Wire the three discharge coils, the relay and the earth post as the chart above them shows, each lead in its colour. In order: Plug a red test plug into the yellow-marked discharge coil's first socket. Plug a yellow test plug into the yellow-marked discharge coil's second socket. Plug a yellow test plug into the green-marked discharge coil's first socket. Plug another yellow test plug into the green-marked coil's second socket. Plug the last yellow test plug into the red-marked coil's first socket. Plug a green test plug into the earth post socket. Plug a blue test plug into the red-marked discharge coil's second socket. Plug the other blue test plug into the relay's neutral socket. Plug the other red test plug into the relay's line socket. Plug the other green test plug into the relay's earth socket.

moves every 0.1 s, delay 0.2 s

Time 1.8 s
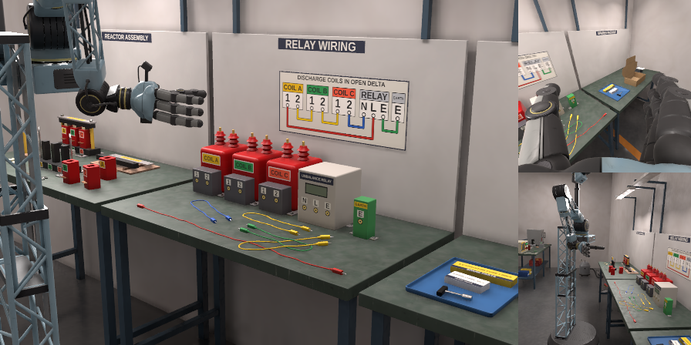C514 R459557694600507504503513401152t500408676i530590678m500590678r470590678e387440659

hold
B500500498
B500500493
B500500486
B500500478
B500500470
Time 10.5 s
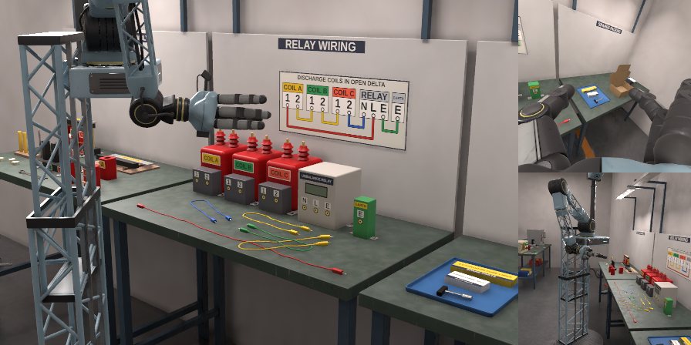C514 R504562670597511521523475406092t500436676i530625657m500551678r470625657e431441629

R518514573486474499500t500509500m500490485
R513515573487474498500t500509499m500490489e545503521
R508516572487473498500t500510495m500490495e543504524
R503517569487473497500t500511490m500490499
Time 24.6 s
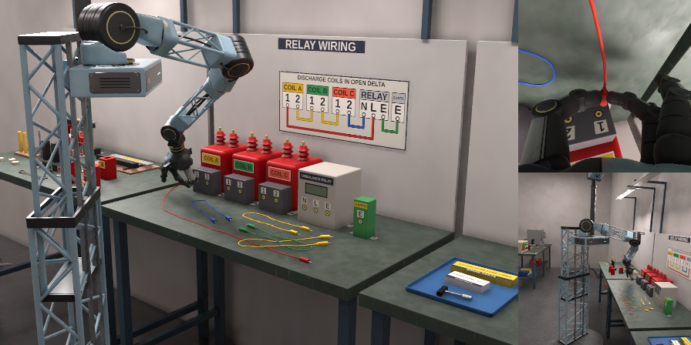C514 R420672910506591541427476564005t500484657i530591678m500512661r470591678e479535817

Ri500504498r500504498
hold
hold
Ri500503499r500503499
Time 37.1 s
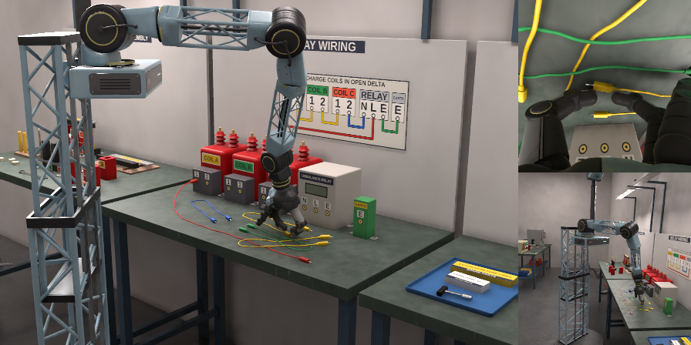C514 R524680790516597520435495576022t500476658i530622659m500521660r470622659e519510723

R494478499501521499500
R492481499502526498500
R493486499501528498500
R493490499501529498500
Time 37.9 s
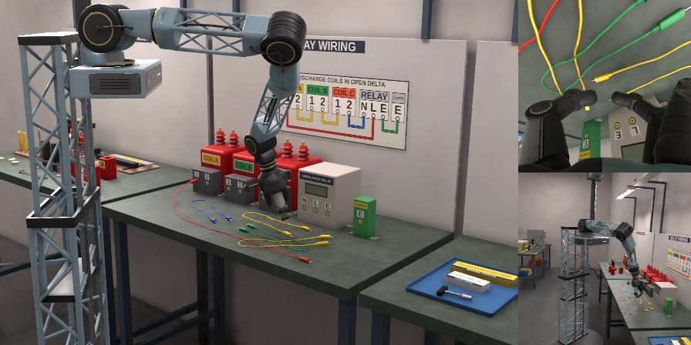C514 R520667789529596507493494600022t500476658i530622659m500521660r470622659e517515707

R494501501499528497500
R494501501499528498500
R495500502499528498500
R496499504499528498500e497522509
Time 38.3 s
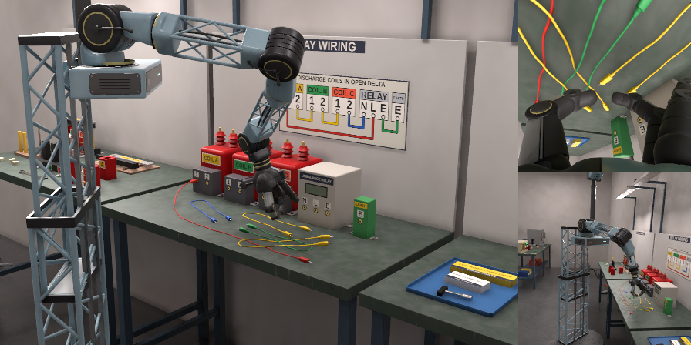C514 R517667789532594494534494594022t500476658i530622659m500521660r470622659e516525706

R499499506499525498500e497521511
R502500507499521498500e497519511
R503501506499515499500
R503501505499508499500
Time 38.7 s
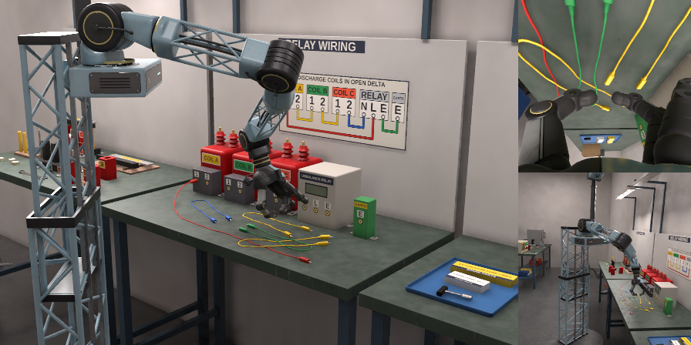C514 R516667790530594481566494575022t500476658i530622659m500521660r470622659e515534710

R502500503500503499500
hold
R500500500500500500500
hold
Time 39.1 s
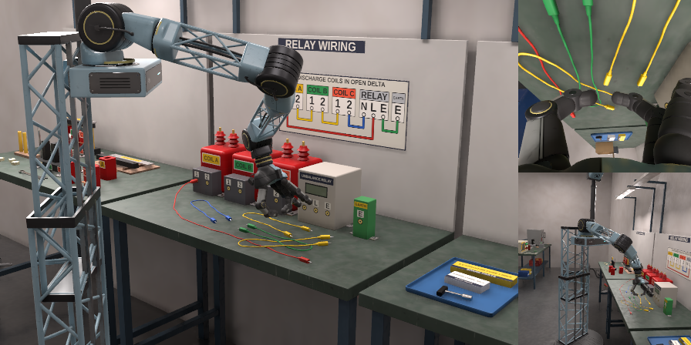C514 R517667792528593477574494567022t500476658i530622659m500521660r470622659e515538713

hold
hold
R501502499500502500500t500499501m500502500
R502504499500505500500t500497501m500503500
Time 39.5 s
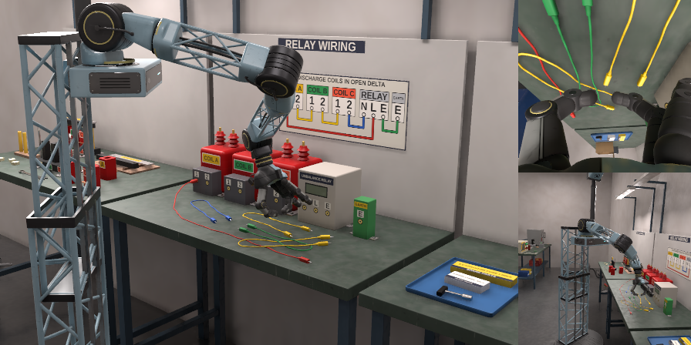C514 R517667792528593477574494567022t500476658i530622659m500521660r470622659e515538713

R504507500500510500500t500497500
R506509500500514500500t500498500e496515502
R506511499500516500500e495518501
R507511499500517500500e495518502
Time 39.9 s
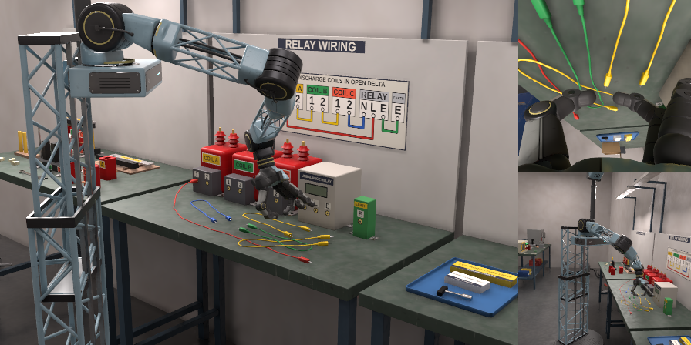C514 R519670792525593473582494557027t500473658i530622659m500524660r470622659e514541714

R507512499500517500500e495517503
R507511500500517500500e495516503
R506513499500516500500e495515504
R506514499500514499500e494516502
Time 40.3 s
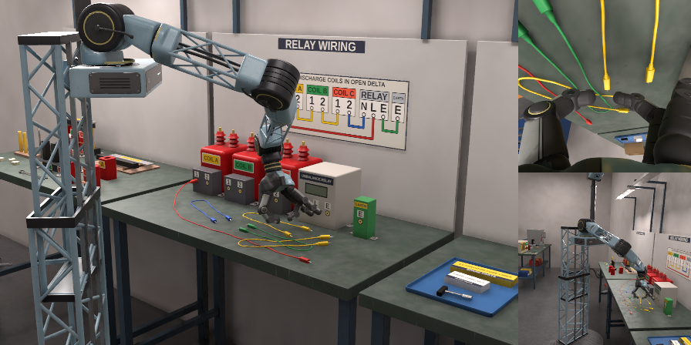C514 R521675791517593468593495535027t500473658i530622659m500524660r470622659e512549715

R505517498500510500500
R503519498500506500500
R502517498
R501512499e501499507
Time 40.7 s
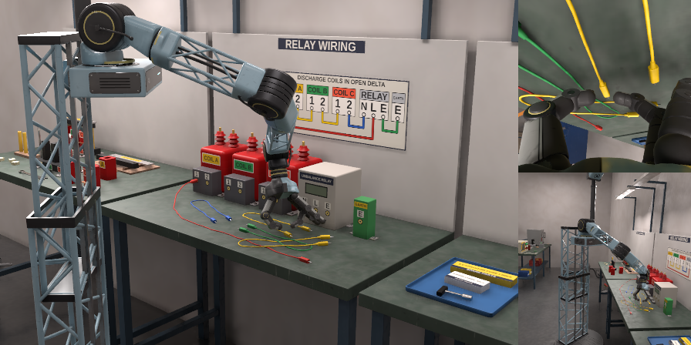C514 R523681791512593465598495521028t500473658i530622659m500524660r470622659e510554716

R500507500e504492509
R500505501i500502498e505490510
Ri500503498
Ri500503497
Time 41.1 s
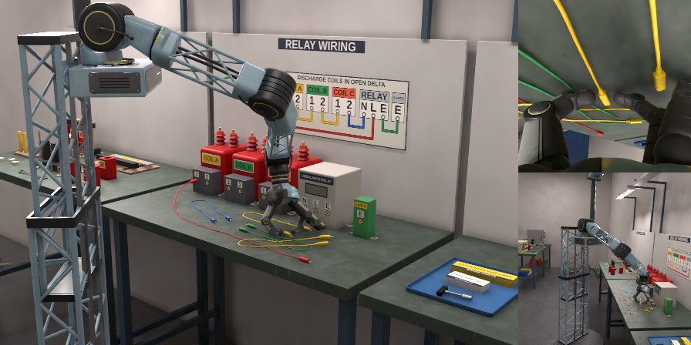C514 R523685790512593465598495520027t500474657i530623659m500524660r470622659e511553720

Rt500499502i500503497
hold
Rt500500502i500500499m500498500r500503497
Rt500504502i500499501m500495500
Rm500495500
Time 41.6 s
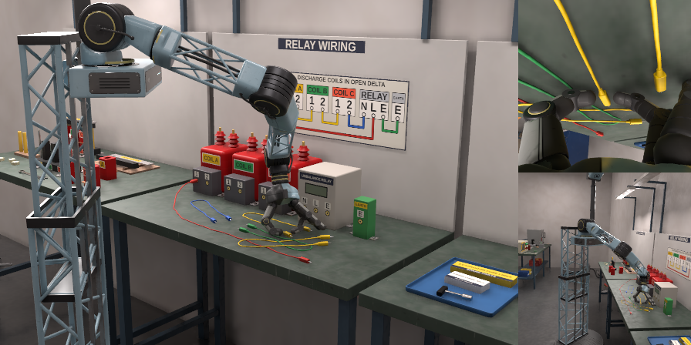C514 R523685790511593466598495520026t500474656i530625656m500524660r470622660e511552720

Rm500495500
Rt500502501m500495500
Rt500502501m500495500
Rt500502501m500495500
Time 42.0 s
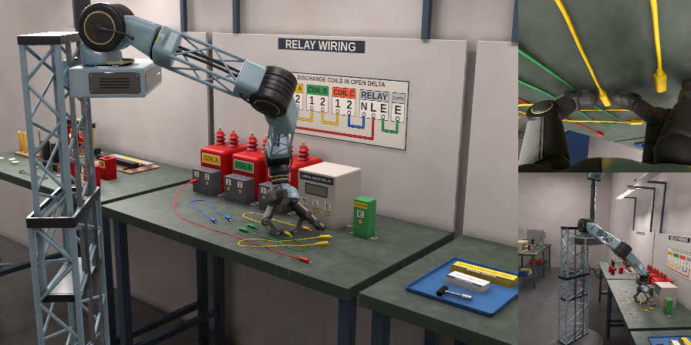C514 R523685790511593466598496520017t500478657i530625656m500518660r470621660e511552720

Rt500503501m500495500
Rt500503501m500495500
Rt500503500i500499501m500494497r500503497
R501504499500500499500t500511495i500494505m500481488r500499500
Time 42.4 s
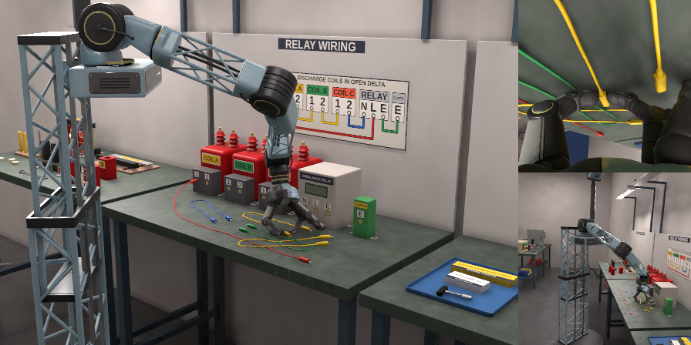C514 R523685791511593466598495520011t500479656i530625657m500513660r470621660e511552720

Rt500519490i500493506m500470478r500496503
Rt500521488i500493506m500468475r500494505
Ri500492506r500495504
Rt500521488i500492506m500467475r500496502
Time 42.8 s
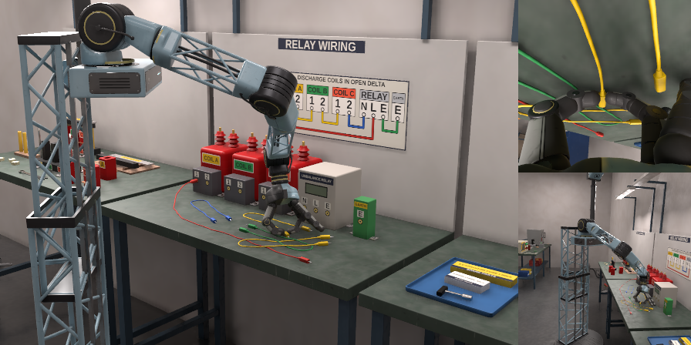C514 R523685791512593466598494520006t500481656i530623658m500511659r470615665e511552720

Rr500497502
Rt500521487i500492506r500497502
Rt500522487m500466473r500494504
Ri500492506r500495503
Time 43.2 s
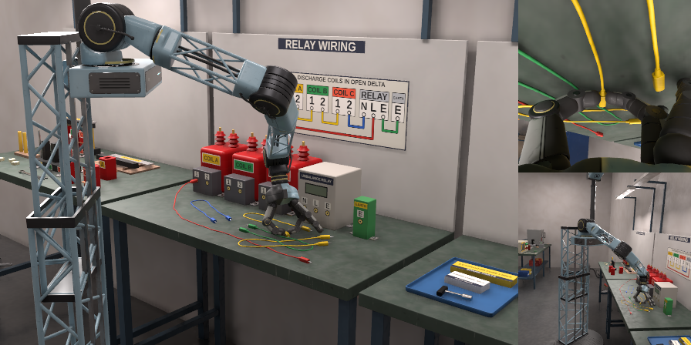C514 R523685791513593466598493520006t500482656i530620660m500511660r470610669e511552720

hold
Re504491511
Rr500498501e509478520
Re510473526
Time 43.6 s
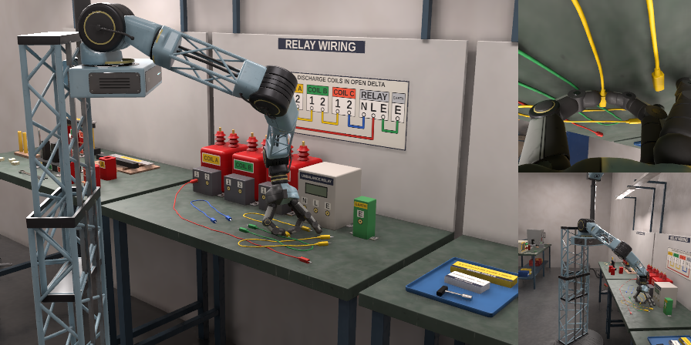C514 R523685791513593466598493520006t500482656i530619661m500511660r470604672e511551721

Re509473527
Ri500492506r500497501e507475528
Re505477527
R499504500r500497501e504476529
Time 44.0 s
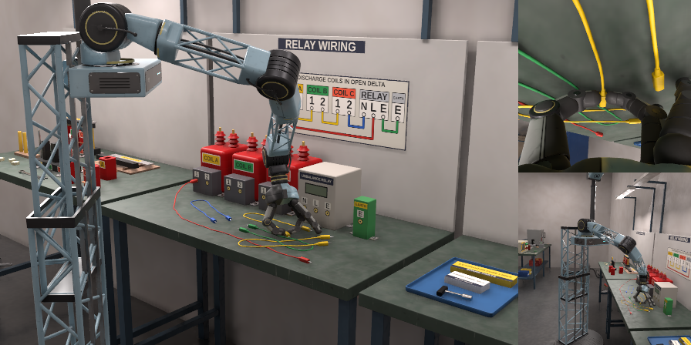C514 R523685791514593466598493520006t500482656i530619661m500511660r470603673e515542728

Rr500496502e503477531
Re501479531
Rr500496502e499482532
Re498482532
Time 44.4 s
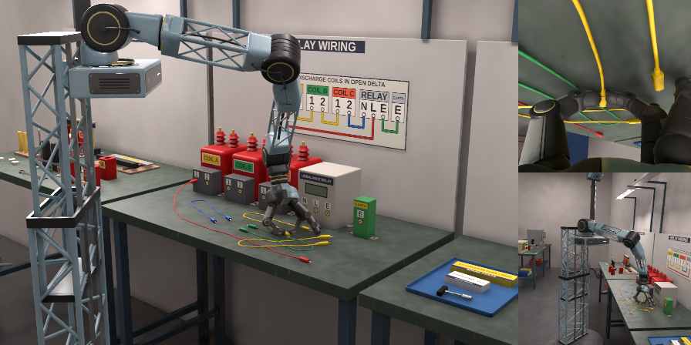C514 R523685791514593467598493520006t500482657i530619662m500511660r470597675e517529742

Re497483532
R500503500e496485531
Re494485533
R499504500499500502500e493486532
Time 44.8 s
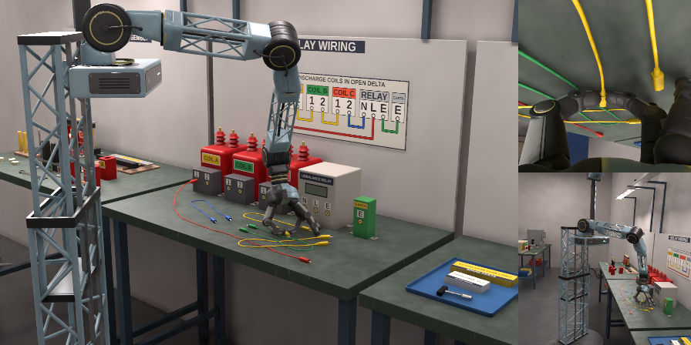C514 R523685790514593467598493520006t500482657i530618662m500511660r470595676e517522752

Re492489532
R499503500e491489531
Re490491531
Re489494531
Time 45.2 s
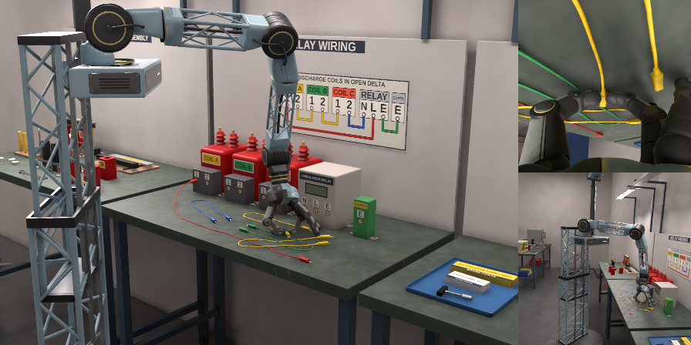C514 R523685790514593467598493520006t500482657i530618662m500511660r470595676e513513768

Rt500522486i500492506m500465472e488493530
Re489496529
Re489498527
Re488498524
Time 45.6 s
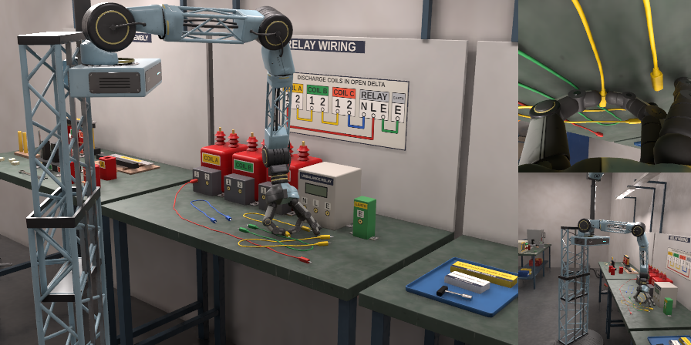C514 R524685790514593467598493520005t500482657i530618663m500511660r470595676e508509781

Re487501525
Re487500523
Re488501520
Re490503517
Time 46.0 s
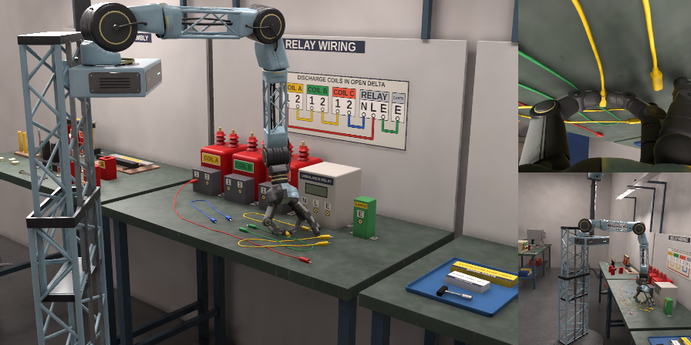C514 R524685790514593467598492520005t500482657i530617663m500511661r470595676e502507793

R499503500e490504515
Re491504514
Re491504512
Re493505510
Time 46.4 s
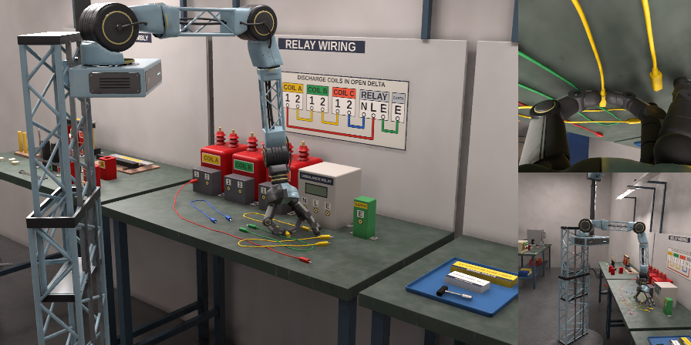C514 R524685790514593467598492519005t500482657i530617663m500511661r470595676e495506803

Re494504509
Re494505509
Ri500492506e494505507
Re496504506
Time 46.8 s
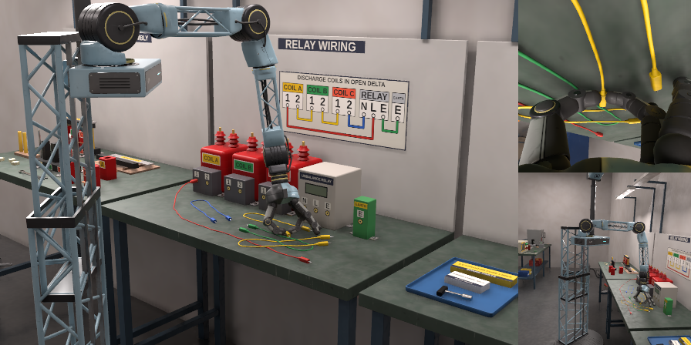C514 R524685790514593467598492519005t500483657i530617664m500511661r470595676e491507808

Re497505505
R498504500e498505502
Re497505503
Re497506503
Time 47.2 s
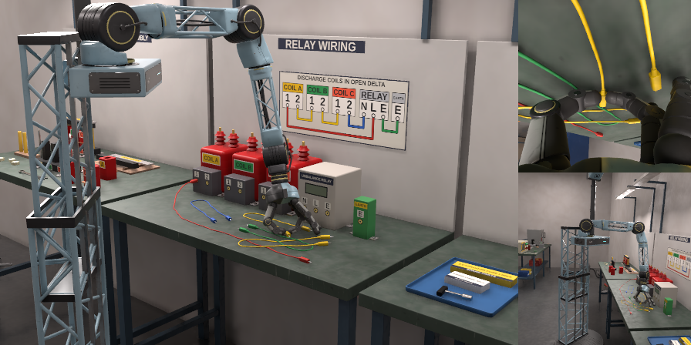C514 R524685790514593467598492519005t500483657i530616664m500511661r470595676e486507814

Re499505501
hold
hold
hold
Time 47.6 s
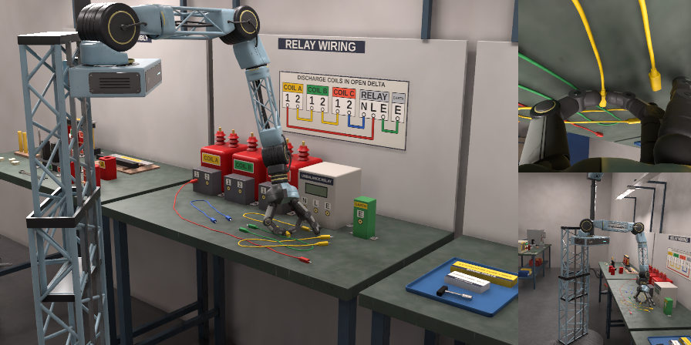C514 R524685791514593467598492519005t500483657i530616664m500511661r470595676e483509818

hold
R498502501499499503500
R497500504
R496497508499499502500e488501513
R495496513i500492505m500464471e480501520
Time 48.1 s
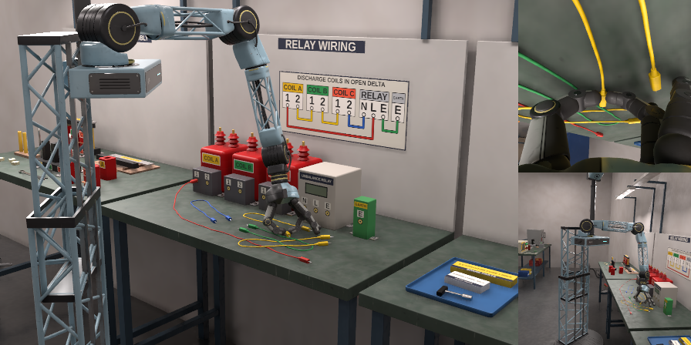C514 R524685791514593467598492519005t500483657i530615665m500511661r470595676e483508818

R494496518t500523485i500492505e484501516
R495496519i500492505e492498507
R496494515500500501500i500492505e494494505
R494488512500499501500
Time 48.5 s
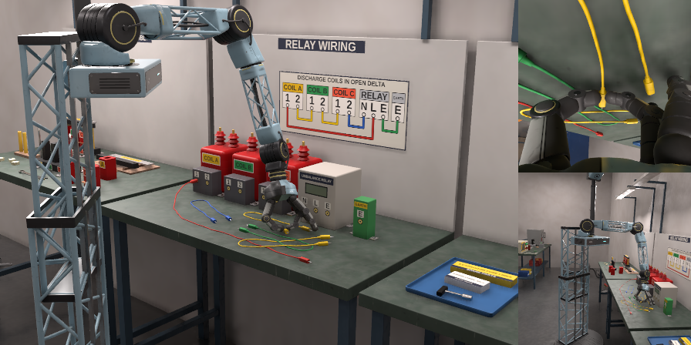C514 R522683797514593466598493520005t500482658i530609669m500510661r470595676e476508824

R489477508500497500500t500522485i500494503m500466472r500499500
R485467507500494499500t500519488i500495503m500470477r500497501
R478459508501490497500t500515490i500493503m500475482r500494502
R471456512501486496500t500512492m500479486r500494502
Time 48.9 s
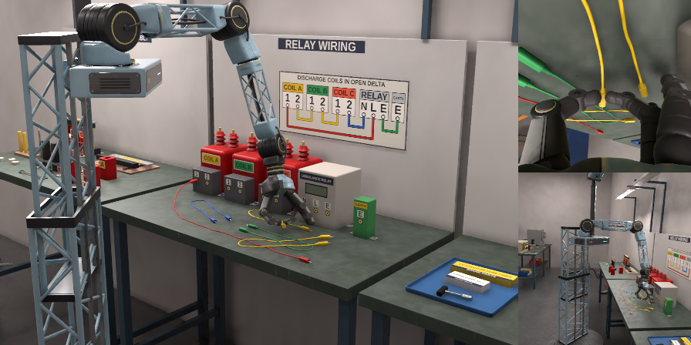C514 R520678801514593467597493521005t500483658i530601674m500511661r470595677e473503826

R468462517501484495500i500498501r500498501
R470471519501483495500t500515491i500499500m500476483r500503499
R471480521502482495500t500518488m500471478r500504498
R471487525503481495500t500520486i500500499m500469475r500504498
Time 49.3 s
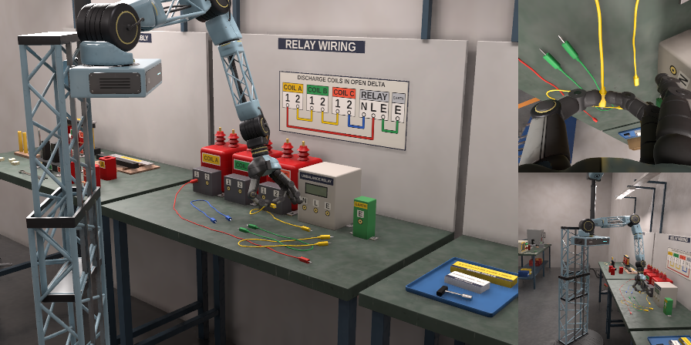C514 R508660807526593474590486541005t500482658i530595677m500510661r470590678e449486840

R470493528503481495500t500523484i500500499m500465471e433507524
R468496533504479494500m500465470e433511520
R466498537505476494500t500521485i500499501m500467473r500500501e434513516
R463499539506473494500t500519487i500499501m500470477r500499501e433514513
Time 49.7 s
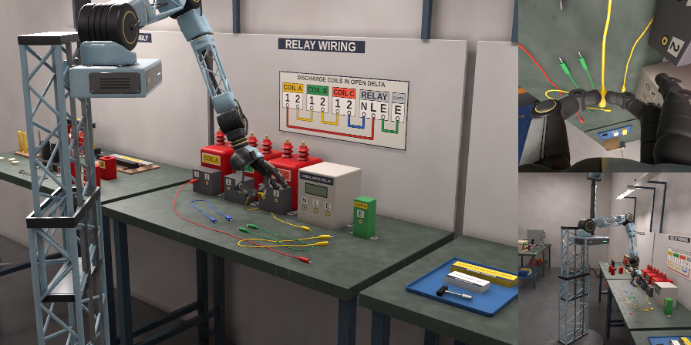C514 R498655816537592484577480560005t500483658i530594676m500510661r470593676e429486848

R462500540507472494500t500521486m500468474e436519509
R462500540508473495500t500523484i500501500m500465471r500500499
R462501539509473496500m500465470r500501499
R462500540509473497500
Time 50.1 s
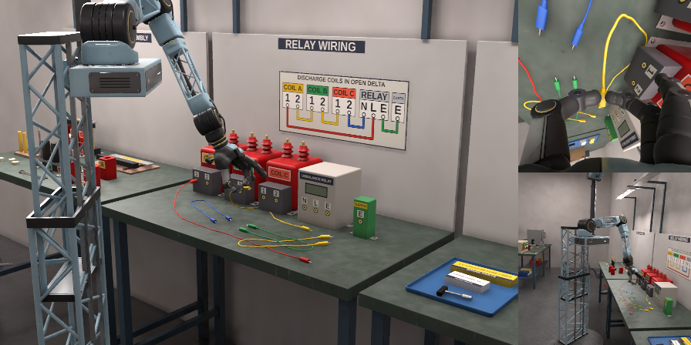C514 R482655835546588511544467583005t500483659i530593677m500511661r470593677e396493853

R462500540509473498500e460519499
R462500541509473499500e473517498
R462501540510472500500e493510500
R463501540510472501500e503507501
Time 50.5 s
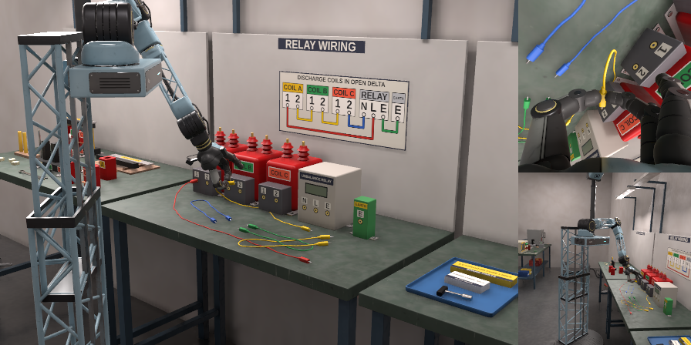C514 R468654850541584534514457589005t500483659i530595677m500511661r470594676e383498853

R464500540510473502500e517501502
R463502540509473503500e522503502
R464503541509473504500e518507502
R465509541508472505500
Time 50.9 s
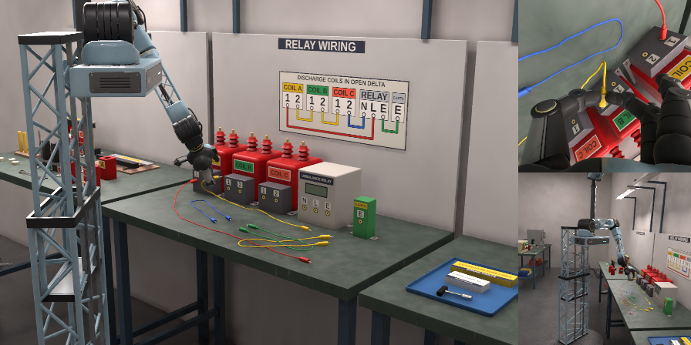C514 R452654867523579557480446582005t500483659i530595677m500511661r470594676e381501853

R465516539508473505500
R472522537507476505500e514532501
R481527534505480505500e515535500
R493526529503487504500e517532499
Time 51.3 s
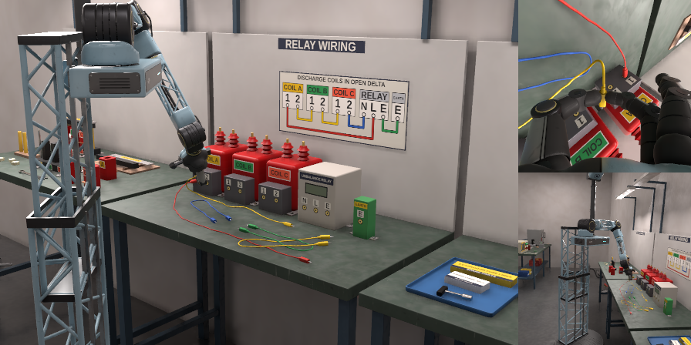C514 R434659886491571570453435560005t500483659i530595677m500511661r470594676e386510854

R504522524502493503500e516527498
R510517516e513521498
R510511510e511512499
R507505505m500465471
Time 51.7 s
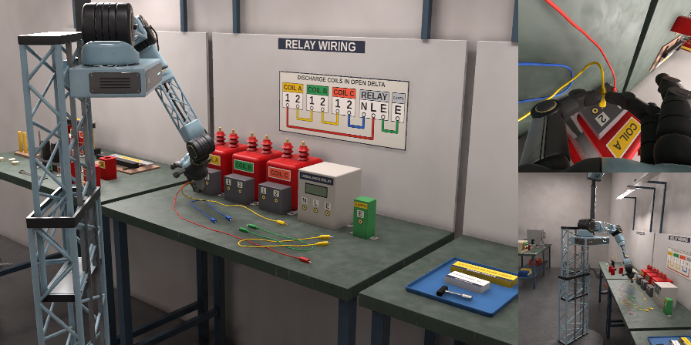C514 R431668898476567570447431548005t500483659i530595677m500511661r470594676e392521853

Rt500520487i500498501m500469476r500498501
Rt500516489i500495502m500473480r500493503
Rt500513492i500495502m500478485r500493503
Rt500511493i500497501m500481488r500497501
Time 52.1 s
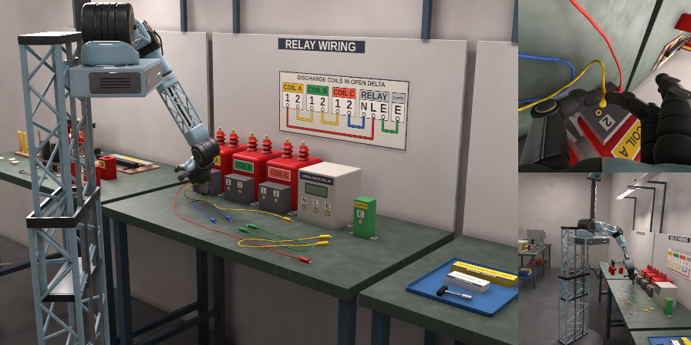C514 R433671900476567570447430549005t500483659i530594677m500511662r470594676e394522853

Ri500500499r500502499
R500500500i500502499r500505498
Ri500504498
hold
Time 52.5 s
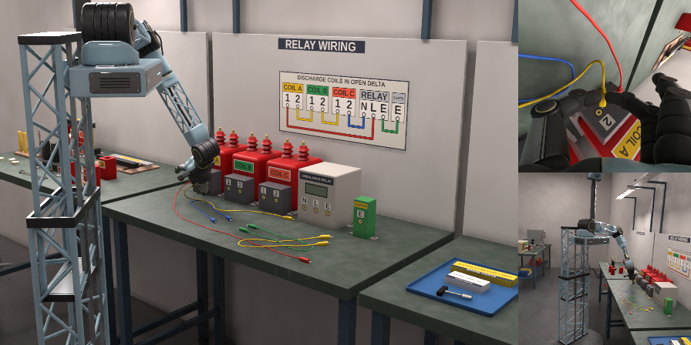C514 R434671899476567570447430549005t500482659i530590678m500510662r470590678e394522853

R501500499499498500500
R501500499498497501500
R503501499496494503500i500501500r500502499
R503501498495492505500
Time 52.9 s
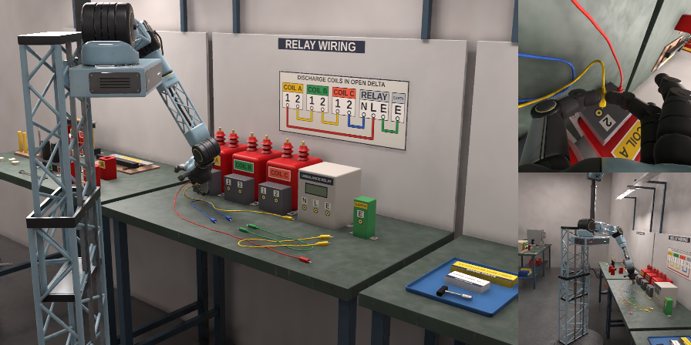C514 R434671899475568569447431548005t500482659i530594676m500510662r470593677e394522853

R504501498495492505500t500513492m500479486
R503501498496494504500i500499500
R501500499497496503500t500511493m500481488
R500500499
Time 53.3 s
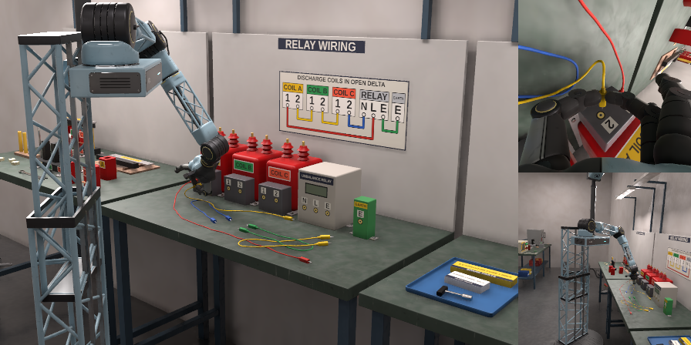C514 R435671899464570561446431548005t500482659i530594677m500510662r470594676e400523853

Ri500501500
hold
hold
hold
hold
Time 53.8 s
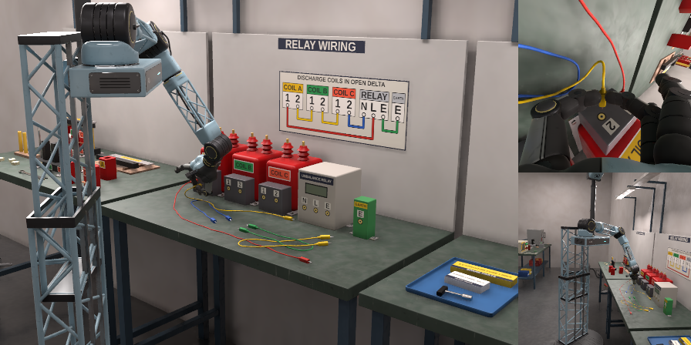C514 R435671898462570560446430548005t500482659i530595676m500510662r470594676e401524853

R505497502499499500500
R509495504499498501500
R511495505t500513492m500479486
R508498505499499501500t500511493m500481488
R504500506
R502502506
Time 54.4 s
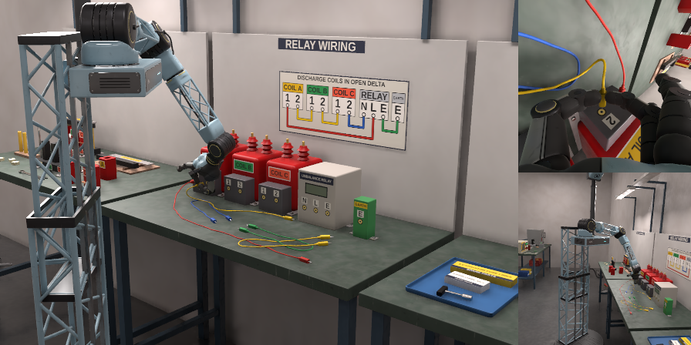C514 R438670900460571558446430547005t500482659i530595676m500510662r470594676e404523853

R502502506
R503501505
R503501505
R503500504t500514491m500478484e499504500
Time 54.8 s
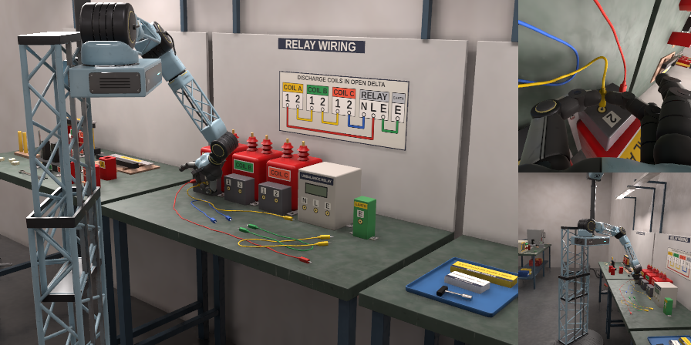C514 R439671902460571558446431548005t500482659i530595676m500510662r470594676e405524853

R502500503t500516490m500475482
Rt500518488m500472479
Rt500520486m500469475
Rt500522484m500466472
